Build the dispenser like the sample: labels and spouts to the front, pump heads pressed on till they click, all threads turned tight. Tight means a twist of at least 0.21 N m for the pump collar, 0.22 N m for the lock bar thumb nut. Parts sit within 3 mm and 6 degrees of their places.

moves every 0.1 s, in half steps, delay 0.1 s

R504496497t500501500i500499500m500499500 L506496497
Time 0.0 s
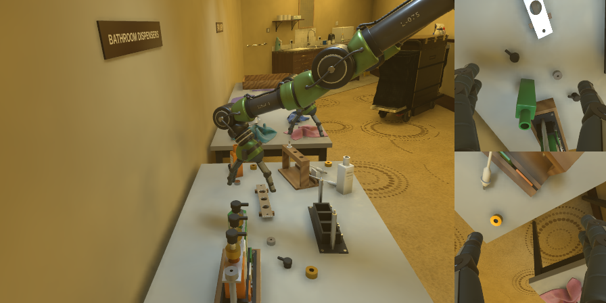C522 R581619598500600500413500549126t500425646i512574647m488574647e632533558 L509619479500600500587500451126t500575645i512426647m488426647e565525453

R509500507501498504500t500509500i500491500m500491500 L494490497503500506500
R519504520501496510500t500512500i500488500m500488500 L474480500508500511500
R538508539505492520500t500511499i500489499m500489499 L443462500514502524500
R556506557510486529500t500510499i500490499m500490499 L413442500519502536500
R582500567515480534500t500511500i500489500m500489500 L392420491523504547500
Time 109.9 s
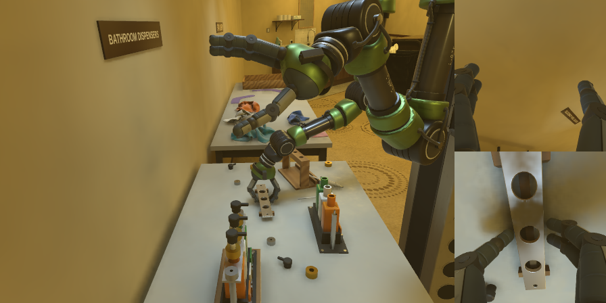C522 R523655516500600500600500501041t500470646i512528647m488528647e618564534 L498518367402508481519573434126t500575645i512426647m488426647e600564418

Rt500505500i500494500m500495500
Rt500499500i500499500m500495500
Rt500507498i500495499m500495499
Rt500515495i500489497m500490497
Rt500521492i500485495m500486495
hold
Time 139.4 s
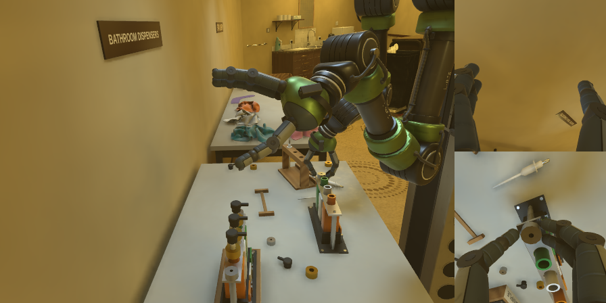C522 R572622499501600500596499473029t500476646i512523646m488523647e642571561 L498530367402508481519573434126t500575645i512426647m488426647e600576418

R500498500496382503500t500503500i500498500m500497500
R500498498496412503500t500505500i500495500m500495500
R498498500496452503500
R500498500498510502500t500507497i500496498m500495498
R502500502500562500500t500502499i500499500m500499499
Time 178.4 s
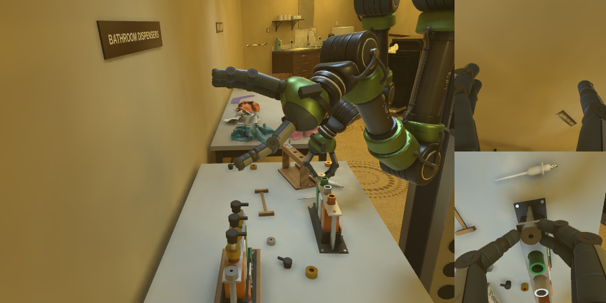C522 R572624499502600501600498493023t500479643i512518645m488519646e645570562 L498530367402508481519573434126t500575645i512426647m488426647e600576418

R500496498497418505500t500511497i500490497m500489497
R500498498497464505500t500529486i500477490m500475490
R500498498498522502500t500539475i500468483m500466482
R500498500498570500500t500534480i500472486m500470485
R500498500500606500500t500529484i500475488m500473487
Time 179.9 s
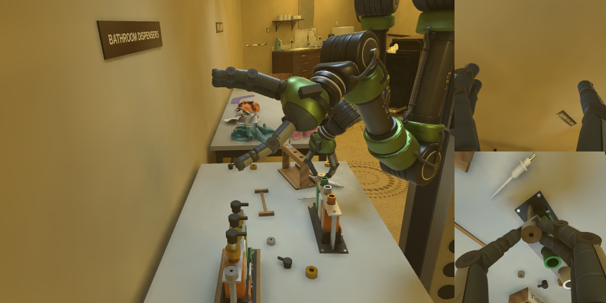C522 R572623499501600500586499448023t500479643i512519646m488519646e639573558 L498530367402508481519573434126t500575645i512426647m488426647e600576418

R502498500498364502500i500498499
R500498500498376502500t500496502i500502501m500500501
R500498498499408504500t500507499i500494499m500492498
Rt500525489i500481492m500479491
R500498500498504502500t500539476i500469484m500468483
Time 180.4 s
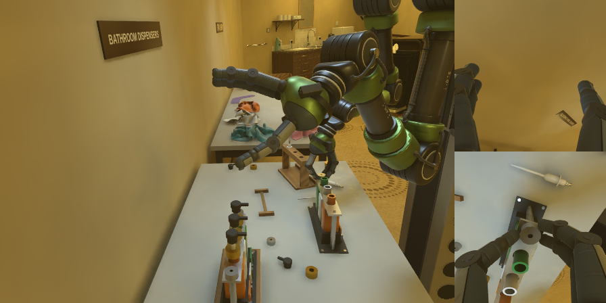C522 R572624499501600501593498537022t500478644i512518646m488518646e652568562 L498530367402508481519573434126t500575645i512426647m488426647e600576418

R500498500498556500500t500535479i500471485m500470484
R500496500498596500500t500529484i500477489m500474487
R500496500500624502500t500523489i500482492m500478490
R500496500500644502500t500524488i500481492
R500496500500654502500t500527487i500479491m500476489
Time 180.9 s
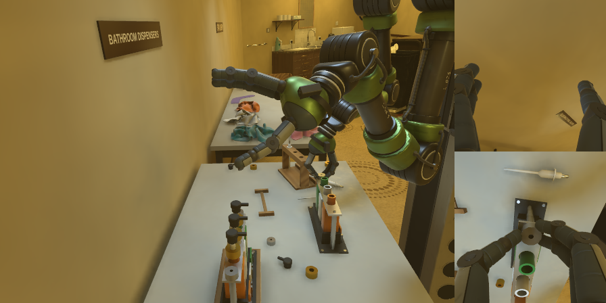C522 R572624499502600500600498505016t500482643i512515645m488516645e647569563 L498530367402508481519572434126t500575645i512426647m488426647e600576418

R500496500501646504500t500519492i500485494m500482493
R500496500503604504500t500506498i500495498m500495498
R500496500502546502500t500499500i500501500m500501500
R498498500502470502500t500498500i500502500m500501500
R500498500500408500500
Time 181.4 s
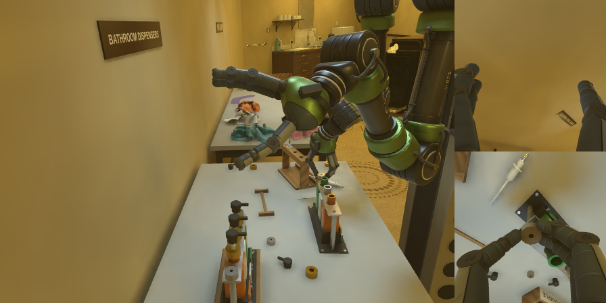C522 R572623499500600499570499429020t500480643i512516645m488518646e637574555 L498530367402508481519573434126t500575645i512426647m488426647e600576418

R500498500500368500500
R502498502500354502500
R502498502498360502500i500498499
R502498500499372504500i500498499m500500499
R500498498497398505500
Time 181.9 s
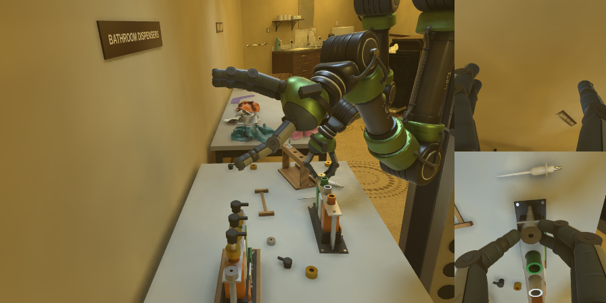C522 R572624499502600501600498502022t500479643i512518645m488519646e646570563 L498530367402508481519573434126t500575645i512426647m488426647e600576418

R500498498497436505500
R500498500498468502500
R500498500i500499500
hold
hold
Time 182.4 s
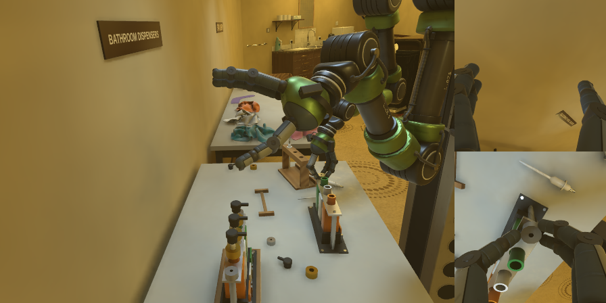C522 R572623498500600500589500546023t500479643i512518645m488519645e654567562 L498530367402508481519573434126t500575645i512426647m488426647e600576418

Rt500498502i500503501m500503501
Rt500500502
Rt500501502
Rt500503501
Rt500504501
Rt500505500
Rt500501499
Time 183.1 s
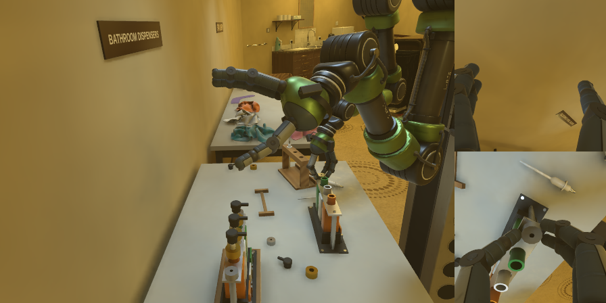C522 R572623498500600500588500547024t500481646i512521646m488522646e654567562 L498530367402508481519573434126t500575645i512426647m488426647e600576418

Rt500510495i500493498m500492498
Rt500521490i500484495m500484495
Rt500529484i500477491m500477491
R504498501500502500500i500479492
R504498501500514500500t500528485
R504498501500528500500
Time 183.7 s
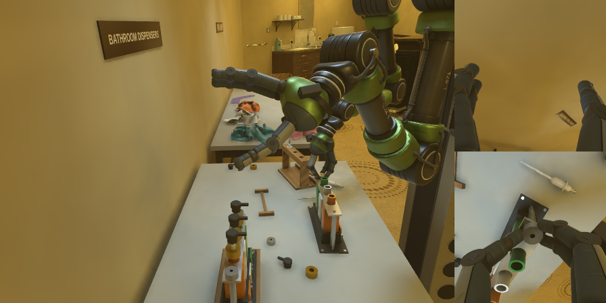C522 R572624498500600500589500546017t500484644i512517645m488518645e654568562 L498530367402508481519573434126t500575645i512426647m488426647e600576418

R504498501500540500500
R504498501500546500500
R502498502500548502500
R502498502500548502500
R502498502500540502500
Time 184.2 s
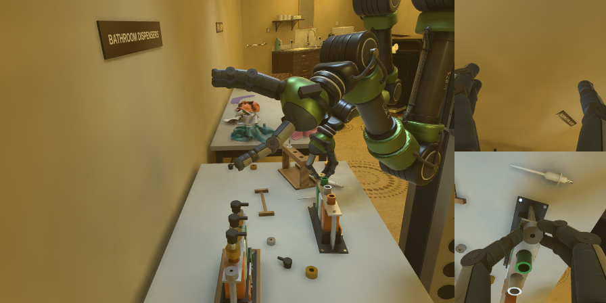C522 R572624498501600500597499524017t500484644i512517645m488518645e650568563 L498530367402508481519573434126t500575645i512426647m488426647e600576418

R504498501500530500500
R504498499500522500500
R502500500500498500500
hold
hold
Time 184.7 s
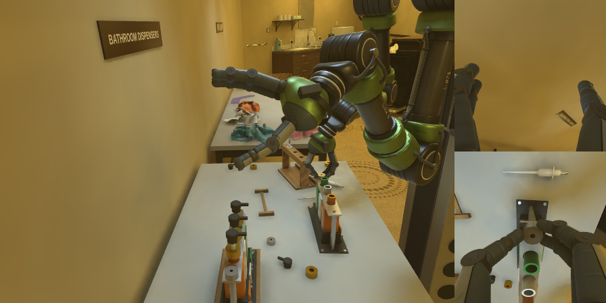C522 R571624499500600500600500506017t500484644i512517645m488519646e647569563 L498530367402508481519573434126t500575645i512426647m488426647e600576418

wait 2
Rt500521490i500485494m500483493
Rt500507497i500495498m500494498
Rt500499500i500501500m500501500
Rt500498500i500502500m500502500
Rt500497500i500503500m500503500
Rm500502500
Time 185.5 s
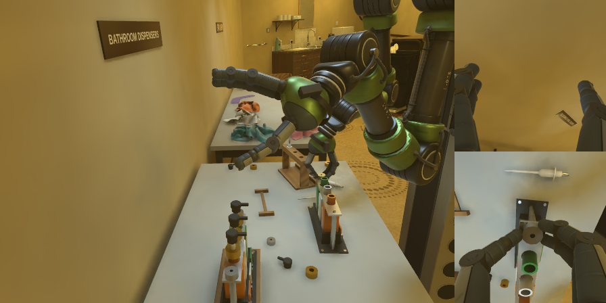C522 R572623499500600500600500509022t500481644i512519646m488521646e648569563 L498530367402508481519573434126t500575645i512426647m488426647e600576418

R502498502500496500500m500501500
R504496499500470502500t500499500m500499500
R506496499500448502500t500499500m500499500
R504496499500450502500t500498501i500501501m500501501
Rt500497501i500502501
R502498500498488500500
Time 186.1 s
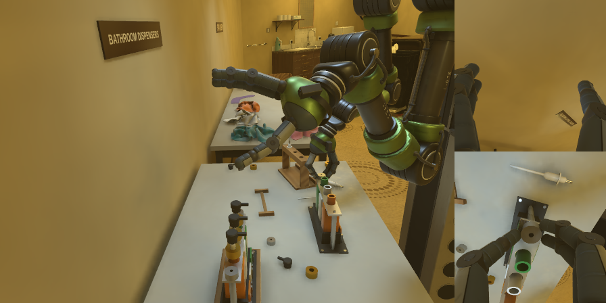C522 R572623498500600501595500530026t500479644i512521646m488522646e651568564 L498530367402508481519573434126t500575645i512426647m488426647e600576418

hold
Ri500501500
Rt500499500
Rt500504500i500495500m500495500
Ri500495500
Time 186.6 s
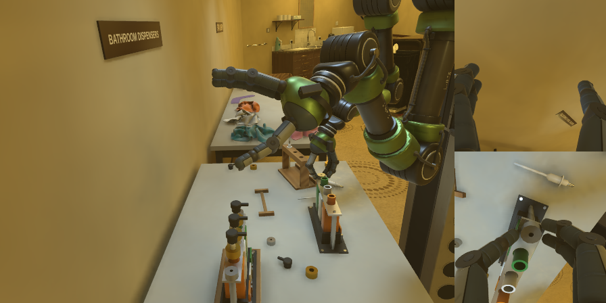C522 R572623498500600500594500535030t500476645i512523646m488523647e652568563 L498530367402508481519573434126t500575645i512426647m488426647e600576418

Ri500495500m500494500
Rt500499500i500495500m500494500
Ri500499500m500498500
Rt500511496i500492497m500492497
Rt500523490i500483493m500483492
Rt500530484i500477489m500476488
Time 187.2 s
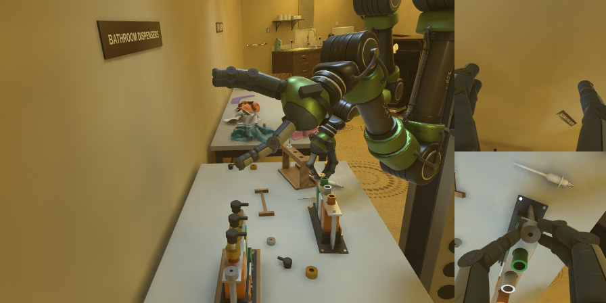C522 R572623498500600500594500535019t500480645i512517646m488516647e652568563 L498530367402508481519573434126t500575645i512426647m488426647e600576418

R502498500500508500500t500528486
R502498500500522500500i500478490
R502496500500534502500
R502496500500542502500
R502496500500546502500
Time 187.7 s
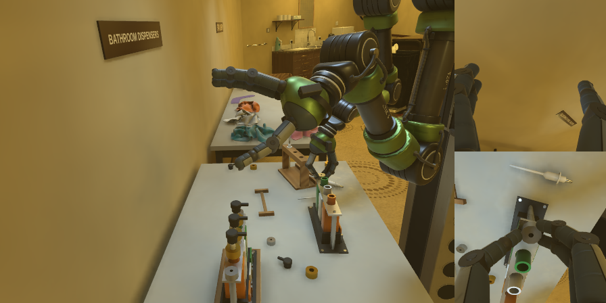C522 R572623498500600500597500523017t500482644i512516646m488516646e650568564 L498530367402508481519573434126t500575645i512426647m488426647e600576418

R502498500500548500500
R502498500500544500500
R502498500500534500500
R502500500500498500500
hold
